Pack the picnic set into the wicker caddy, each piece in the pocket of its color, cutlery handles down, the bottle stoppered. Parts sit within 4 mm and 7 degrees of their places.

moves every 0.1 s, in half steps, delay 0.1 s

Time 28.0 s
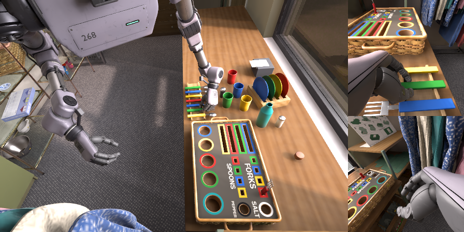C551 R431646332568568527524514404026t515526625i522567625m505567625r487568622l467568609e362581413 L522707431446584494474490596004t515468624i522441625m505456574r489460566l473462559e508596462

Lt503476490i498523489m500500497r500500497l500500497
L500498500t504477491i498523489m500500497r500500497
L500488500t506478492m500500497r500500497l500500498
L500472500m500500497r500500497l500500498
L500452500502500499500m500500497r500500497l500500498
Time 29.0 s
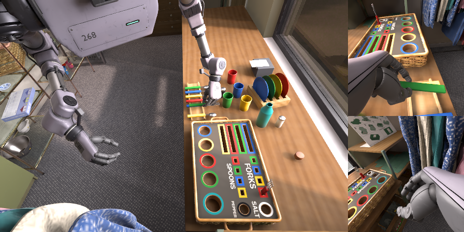C551 R431646332568568527524514404026t515526625i522567625m505567625r487568622l467568609e362581413 L526688424457590499473489596001t512466623i521442625m505456565r488459557l473461553e511579477

L530448417496494459500
L530454423494494460500
L533458426494492460500
L535464432494492462500
L536470436496492461500
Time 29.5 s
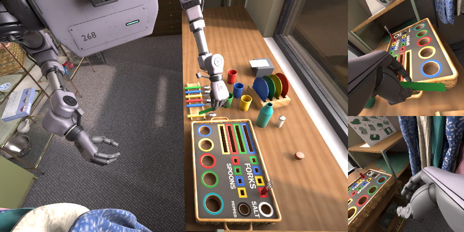C551 R431646332568568527524514404026t515526625i522567625m505567625r487568622l467568609e362581413 L536676404492599494466503594002t513466623i521442625m505455563r488458556l472461551e511573481

L539472437496492459500
L541476439497492459500
L540482441498494461500
L541490439500496460500
L543494436502496460500
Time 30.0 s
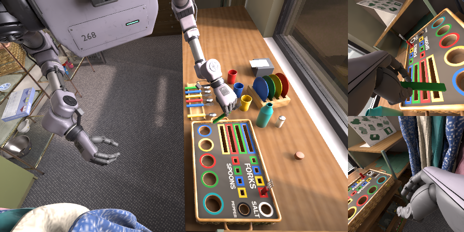C551 R431646332568568527524514404026t515526625i522567625m505567625r487568622l467568609e362581413 L549670387531595492465519592002t513466623i521442625m505455563r488458556l472461551e501584475

L541498430504498459500
L540502422506500460500
L540504414506502460500
L536504407506504460500
L536504401506508460500
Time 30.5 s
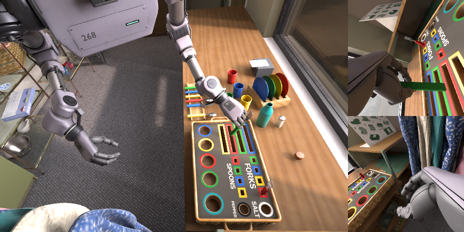C551 R431646332568569527524514404026t515526625i522567625m505567625r487568622l467568609e362581413 L561669366563578497473526593002t513466623i521442625m505455563r488458556l472461551e495602456

L535502399505510463500
L538502400506512465500
L535502411504512467500
L526506435503510476500
L511508463500506487500t508477491r500499500l500499499
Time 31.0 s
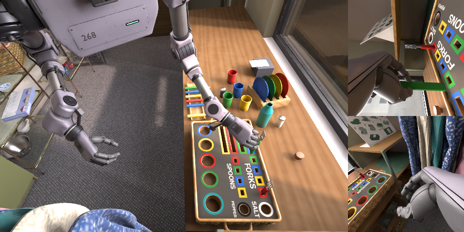C551 R431646332568569527524514404026t515526625i522567625m505567625r487568622l467568609e362581413 L570669344582556493489528595002t513466623i521442625m505455563r488458556l472461551e499611438

L501508485501504496500
hold
hold
L501500502
hold
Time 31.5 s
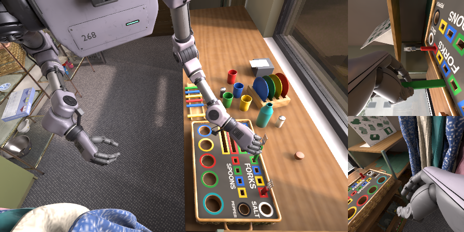C551 R431646332568568527524514404026t515526625i522567625m505567625r487568622l467568609e362581413 L571670341584554492492528596003t516467623i521442625m505455563r488457556l472460550e502613434

L503508497507498502500
L506516494514498504500
L504520492511498503500t504477491
L501518497
L500520500
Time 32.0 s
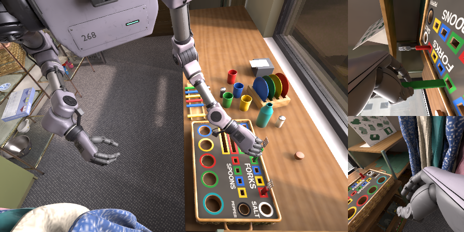C551 R431646332568568527524514404026t515526625i522567625m505567625r487568622l467568609e362581413 L572674340583555497490521597003t515467623i521442625m505455563r488457556l472460550e501614430

L500518500
hold
hold
hold
L501520502
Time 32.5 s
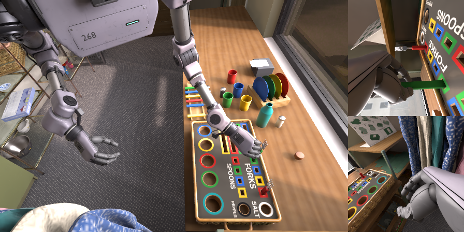C551 R431646332568568527524514404026t515526625i522567625m505567625r487568622l467568609e362581413 L572676340583555497490521597003t515466623i521442625m505455563r488457556l472460550e502614429

L501540502
L501548502
L500542500
L500534500
L500526500
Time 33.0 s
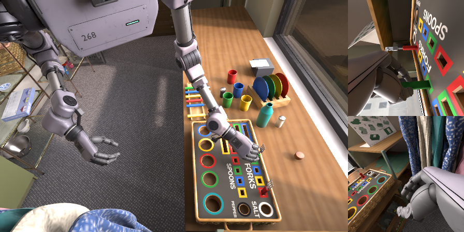C551 R431646332568568527524514404026t515526625i522567625m505567625r487568622l467568609e362581413 L572686340583555497490521597003t515466623i521442625m505455563r488457556l472460550e504615425

L500514500
Lt504482494i499518492
Lt501494498i499506498
Lt500501500i500499500
hold
hold
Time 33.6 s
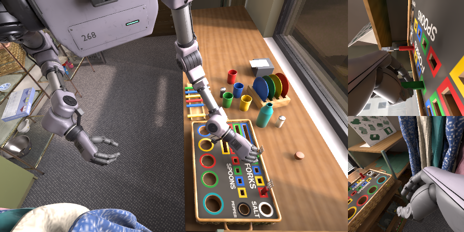C551 R431646332568568527524514404026t515526625i522567625m505567625r487568622l467568609e362581413 L572688340583555497490521597006t514469624i522439625m505455563r488457556l472460550e505615423

Lt500501500i500499500
Lt500503500i500497500
Lt500504500i500496500
Lm500500501r500500501l500500501
Lm500501505r500502505l500501504
Li500499500m500502507r500501505l501503505
Lm500501507r500501505l501502506
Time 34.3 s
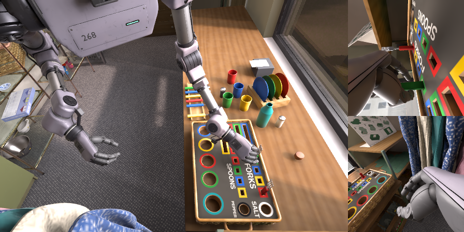C551 R431646332568568527524514404026t515526625i522567625m505567625r487568622l467568609e362581413 L572688340583555497490521597011t514472624i522435625m505456566r488458559l472461553e505615423

L496498501m500500506r500501505
L486492502t501500501r500501504l500500503
L475484502r500501503l500500502
L471476501i500499500
L471470501m500500501
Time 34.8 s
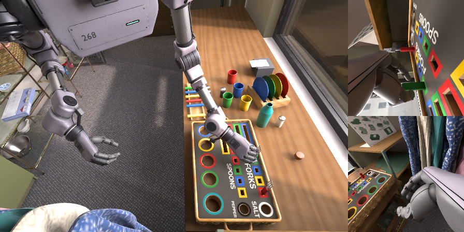C551 R431646332568568527524514404026t515526625i522567625m505567625r487568622l467568609e362581413 L568686340583556497490521597012t515473624i522435625m505457574r489460566l473462559e501615426

L466460505i500500501
L457450509i500501500
L443452518i500501500
L433460526
L441472525
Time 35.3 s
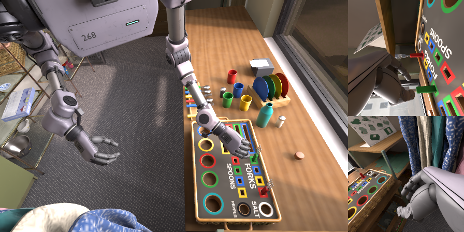C551 R431646332568568527524514404026t515526625i522567625m505567625r487568622l467568609e362581413 L557675343583556497490521597011t515473625i522435626m505457574r489460566l473462559e488612435

L461480517
L483488507
hold
L500500500
hold
hold
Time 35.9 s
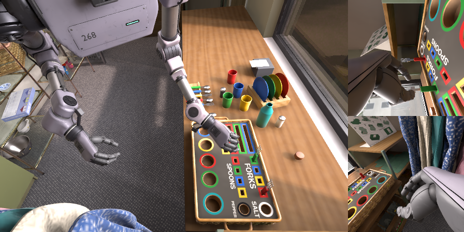C551 R431646332568568527524514404026t515526625i522567625m505567625r487568622l467568609e362581413 L550672346583555497490521597012t515473625i522435626m505457574r489460566l473462559e483610438

B500501505
B499502520
B499503538
B498504551
B498504553
B499503543
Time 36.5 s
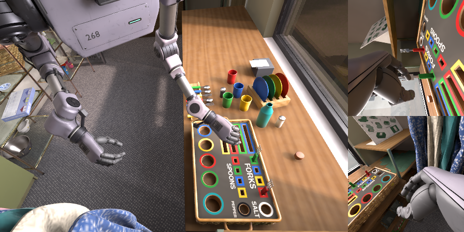C551 R437646332565568533533514407026t515526625i522567625m505567625r487568622l467568609e361581406 L554672357583555504481521596011t515473625i522435626m505457574r489460566l473462559e479610442

B500502525
hold
hold
hold
hold
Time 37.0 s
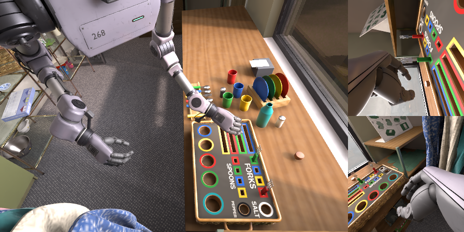C551 R443646332562568538540514410026t515526625i522567625m505567625r487568622l467568609e361581400 L557672367583555511473521594011t515473625i522435626m505457574r489460566l473462559e475610446

hold
L498500502
L494504515499498506500t500501500i500498500
L488508532500496514500
L481516555499496524500
L473524570496498531500
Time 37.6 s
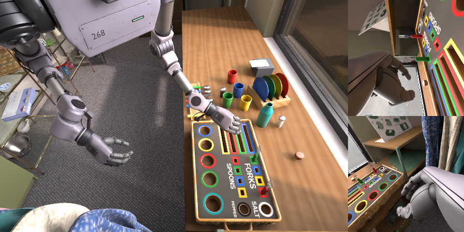C551 R442646332562568538540514410026t515526625i522567625m505567625r487568622l467568609e361581400 L555673371578561512470519594013t515473625i522433626m505457574r489460566l473462559e473608450

L468526581495500535500
L467526583493502535500
L468522581493502535500
L470520581493502535500
L473516572493502537500
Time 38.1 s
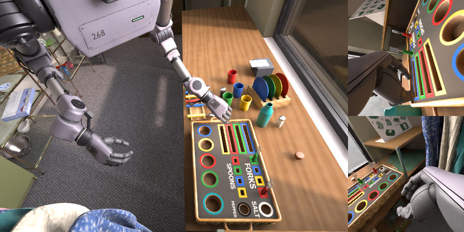C551 R442646332562568538540514410026t515526625i522567625m505567625r487568622l467568609e360581400 L547680390558581508466515593013t515474625i522433626m505457574r489460566l473462559e474600465

L475514572493504537500
L478514563493504535500
L480514559495502535500
L479516553497502537500e558464543
L479516551499504538500e555468537
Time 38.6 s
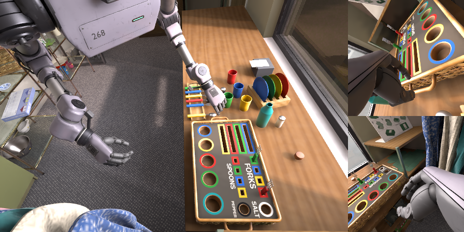C551 R443646332562568538540514410026t515526625i522567625m505567625r487568622l467568609e360581400 L539684408525597501464509593013t515474625i522433626m505457574r489460566l473462559e486588482

L481518555501504538500
L477520552501502538500
L476522550503502536500
L479522551503504538500
L481522553503504538500
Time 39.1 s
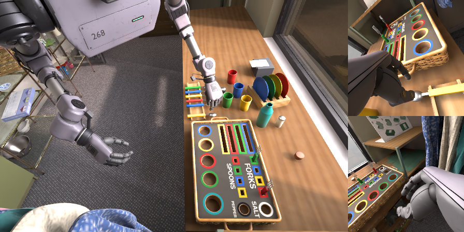C551 R442646332562568538540514410026t515526625i522567625m505567625r487568622l467568609e361581400 L531689422492600501466496594013t515474625i522433626m505457574r489460566l473462559e497583487

L481522553503502538500
L481520553501502536500
L479520551499502536500
L478522547497502535500
L480522543496500533500
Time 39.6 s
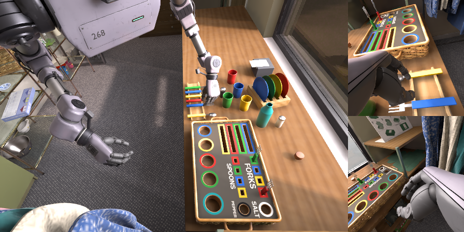C551 R442646332562568538540514410026t515526625i522567625m505567625r487568622l467568609e361581400 L525694434463593502471486595013t515474625i522433626m505457574r489460566l473462559e501584485

L486522530495500523500
L494520515494500513500
L499512504497500506500
hold
hold
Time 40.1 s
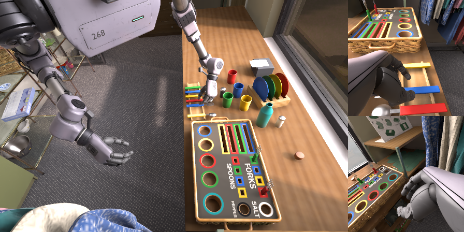C551 R442646332562568538540514410026t515526625i522567625m505567625r487568622l467568609e361581400 L522699441446584498474485595013t515474625i522433626m505457574r489460566l473462559e503591479

L500500500
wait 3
L498502498
hold
L500500498
hold
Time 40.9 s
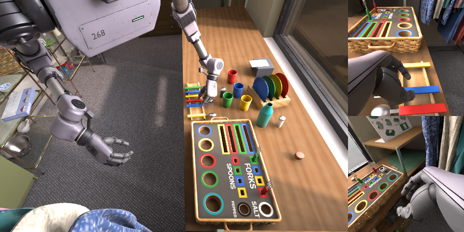C551 R442646332562568538540514410026t515526625i522567625m505567625r487568622l467568609e361581400 L522699440446584499474485595013t515474625i522433626m505457574r489460566l473462559e503591479

hold
L500514502
L500528502
L500532498
L500528498
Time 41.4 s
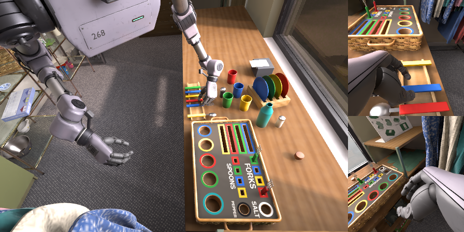C551 R442646332562568538540514410026t515526625i522567625m505567625r487568622l467568609e361581400 L522703441446584498474485595013t515474625i522433626m505457574r489460566l473462559e503594475

L502522502500500498500
L502520502
L500514500
hold
hold
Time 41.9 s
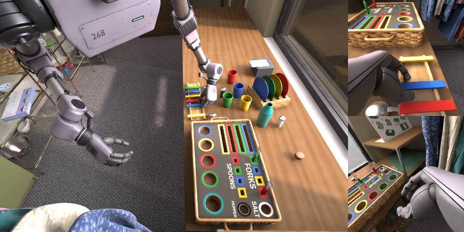C551 R442646332562568538540514410026t515526625i522567625m505567625r487568622l467568609e361581400 L522707440447585498474486595013t515474625i522433626m505457574r489460566l473462559e504598471

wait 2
Lt500497500i500502500
Lt500494500i500505500
Lt500494500
Lt500495500i500505500
Lt500495500i500505500
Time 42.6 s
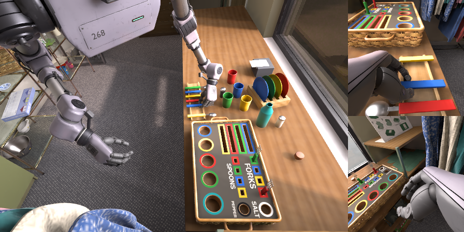C551 R442646332562568538540514410026t515526625i522567625m505567625r487568622l467568609e361581400 L522707441447585498474485595005t515468625i522438626m505457574r489460566l473462559e504598471

Lt500499500i500501500
Lt501490496i499510496m500500498r500500499l500500499
Lt502481493i499519492m500500497r500500497l500500497
L500498500t503475490i498524489m500500497
L500486498t504476490m500500497r500500497l500500498
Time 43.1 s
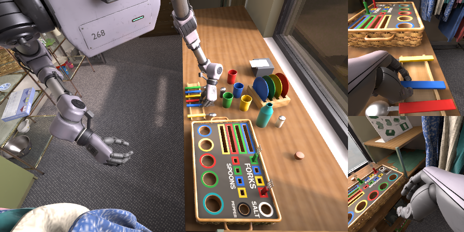C551 R442646332562568538540514410026t515526625i522567625m505567625r487568622l467568609e361581400 L522707441447585498474485595001t513465624i522440625m505457572r489460563l473462557e504598472

L502472498t505476490m500500497r500500497l500500498
L507450495497502496500t507476491i498524489m500500497l500500498
L516434484497502494500t507477491m500500497r500500497l500500498
L529428458496504488500
L539432430496506482500t508477491m500500497r500499497l500499498
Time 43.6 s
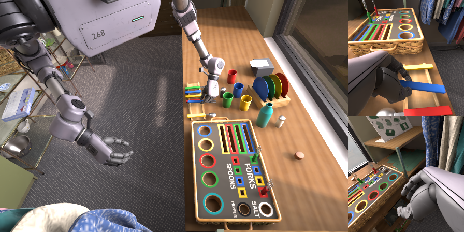C551 R442646332562568538540514410026t515526625i522567625m505567625r487568622l467568609e360581400 L525694437451587499475487596001t512464624i522440625m505457567r489460559l473462554e505587482

L541440412493508477500
L536448404493508475500m500500497r500499498l500499498
L531454399492506473500
L527458398492504471500
L522460394490504467500m500499499r500498499l500499499
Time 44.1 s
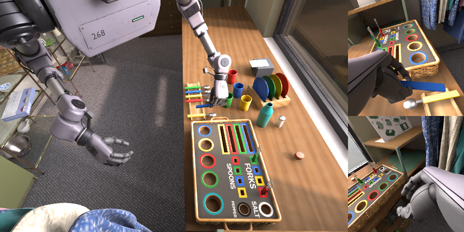C551 R443646332562568538540514410026t515526625i522567625m505567625r487568622l467568609e361581400 L535682415470595496479497598001t513465624i522440625m505457564r488459556l473461552e509583485

L520466394487502465500
L519470397485500466500
L520472396485498464500
L523476402485498464500
L526480404483496464500
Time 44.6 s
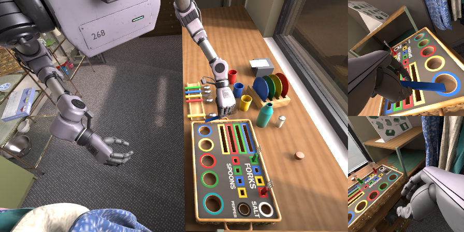C551 R443646332562568538540514410026t515526625i522567625m505567625r487568622l467568609e361581400 L541674387500599486481514597002t513465624i522440625m505456563r488457556l472460551e507590480

L530484409485496464500
L531488413487494463500
L533492417491494463500t508476490m500499500
L533498415495492460500
L535500417497490462500
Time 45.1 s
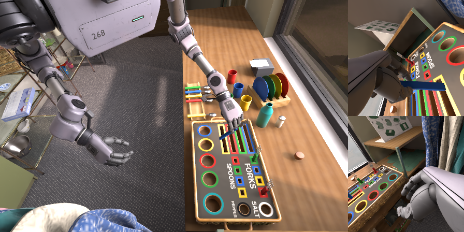C551 R442646332562569538540514410026t515526625i522567625m505567625r487568622l467568609e361581400 L552671361537590476485531594002t515465624i522440625m505455563r488457556l472460551e496606460

L536502419499490462500
L536502421503490461500e467538402
L534502423507490463500
L533500427507490463500
L533496429509490462500
